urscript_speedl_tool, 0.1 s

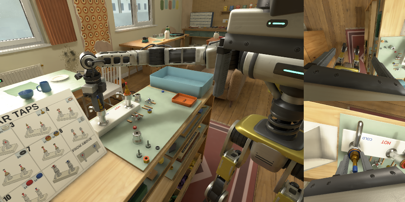R -252 367 608, 0 100 0, 21 0 98, 34. L 152 123 202, 0 100 0, -63 0 78, 110. Base. Camera 513, -2 50 87, 100 4 0

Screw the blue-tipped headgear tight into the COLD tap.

speedl(in_tool([0.000, 0.000, 0.000, 0.00, 0.00, 0.00]), a=5) # right
rq_move(254) # right
speedl(in_tool([0.000, 0.000, 0.000, 0.00, 0.00, 0.00]), a=5) # left
rq_move(0) # left
set_base([0.000, 0.000, 0.00])
